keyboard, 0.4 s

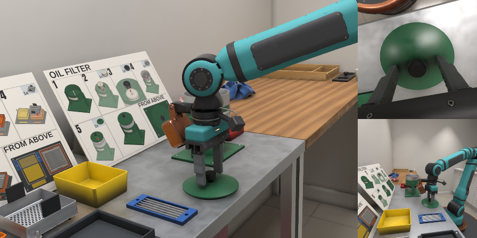R 46 364 822, 0 100 0, -58 0 -81, 64. Camera 401, -2 27 96, 100 6 0

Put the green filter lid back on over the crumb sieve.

> x44
